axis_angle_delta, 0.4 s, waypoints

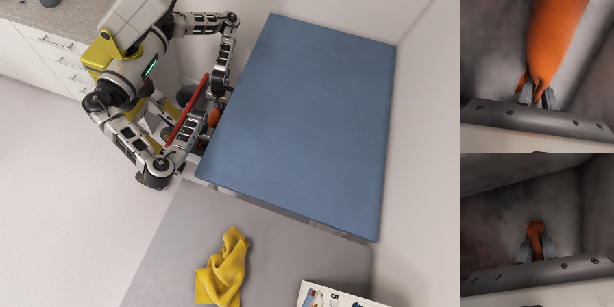R 322 -70 724, 0 0 -100, -100 1 0, 18. L 323 139 723, 0 0 -100, -100 0 0, 18. Base. Camera 597 -541 1719, -12 42 -90, 94 34 3

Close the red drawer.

right position: -0.1 0.1 0.4; gripper: 3.2
left position: 0.0 0.0 0.3; rotation: 0.88 0.34 0.34 0.1; gripper: 3.2
base: 0.0 0.0 0.0
